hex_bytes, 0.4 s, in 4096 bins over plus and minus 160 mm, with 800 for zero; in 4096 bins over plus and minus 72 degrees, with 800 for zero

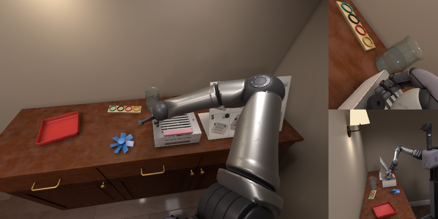R -40 528 427, 0 100 -1, -19 1 98, 31, tips 11 16 104, 21 60 105, 5 60 105, -9 36 49. Base. Head -33 46. Camera 1486, 0 72 70, 100 0 0

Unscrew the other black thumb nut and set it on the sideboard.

8048097FA7F980BD7496680D80D8018008008008008008008017F382D800800800800800
